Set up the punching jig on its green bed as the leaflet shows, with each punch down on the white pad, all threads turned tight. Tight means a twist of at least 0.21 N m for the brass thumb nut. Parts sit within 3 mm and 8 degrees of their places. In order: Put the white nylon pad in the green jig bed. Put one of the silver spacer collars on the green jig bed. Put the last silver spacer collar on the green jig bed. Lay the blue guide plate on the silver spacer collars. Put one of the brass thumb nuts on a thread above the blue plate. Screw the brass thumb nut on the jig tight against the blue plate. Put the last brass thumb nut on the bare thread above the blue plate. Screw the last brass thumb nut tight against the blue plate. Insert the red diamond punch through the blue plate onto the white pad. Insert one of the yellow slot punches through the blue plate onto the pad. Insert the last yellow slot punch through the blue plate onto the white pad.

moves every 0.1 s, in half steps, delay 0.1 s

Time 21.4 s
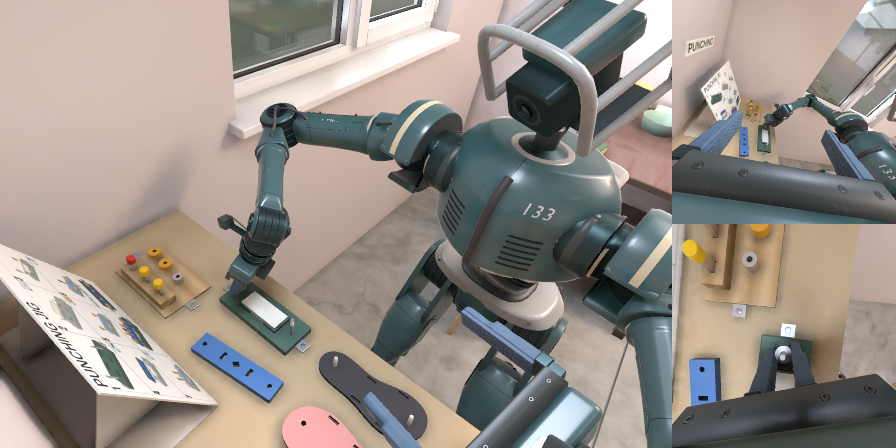C541 R457688404467594512534500594020e474626472 L521587303443518580576473560110e602628285

R500512500
R500506498
hold
hold
hold
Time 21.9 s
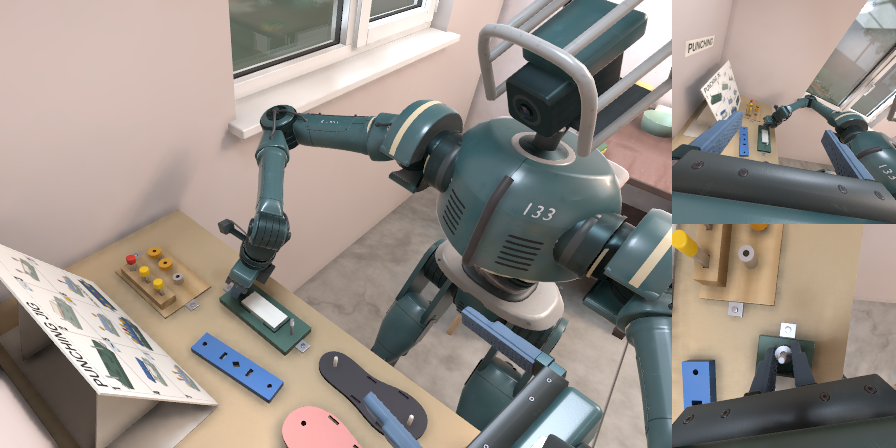C541 R457691404467594512534500594020e475627472 L521587303443518580576473560110e602628285

R500502500500500498511
hold
hold
hold
R500488500
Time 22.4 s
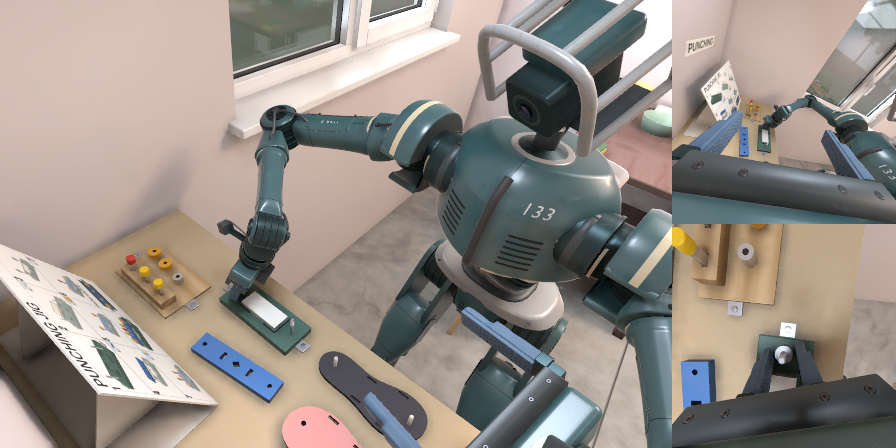C541 R457691404468594512534500594031e475627472 L521587303443518580576473560110e602628285

R498466500500496500500
R492440501500488500506
R484422502500476500500
R460428507500468500500
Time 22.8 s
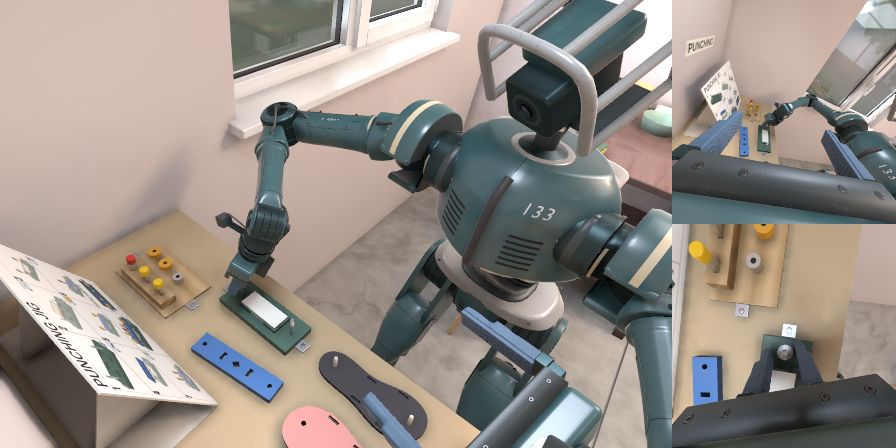C541 R456684404467594510530500595033e475624473 L521587303443518580576473560110e602628285

R429456514500466500500
R406484521500466498500
R396496524498466498500
R402510523498466500500
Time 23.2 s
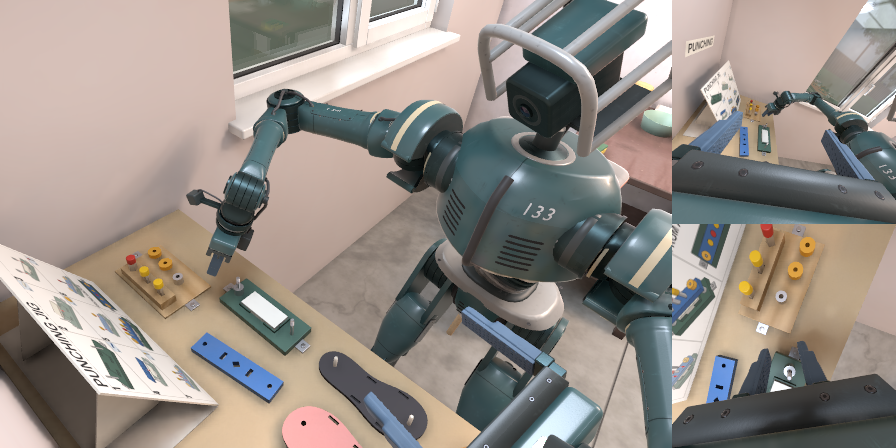C541 R443674407466594502506500600037e477619479 L521587303443518580576473560110e602628285

R414528518500466502500
R437542511500470502500
R466548504500478500500
R488538501500486500500
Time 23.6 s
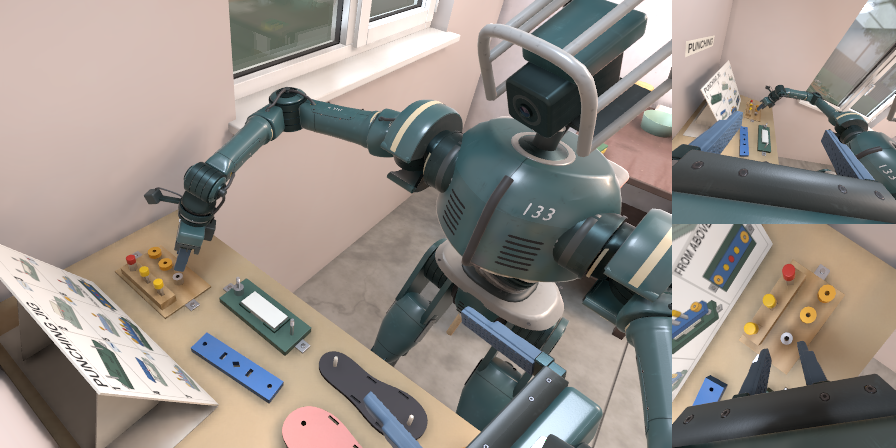C541 R426677411467594495485500599037e478619480 L521587303443518580576473560110e602628285

hold
R500504500
hold
hold
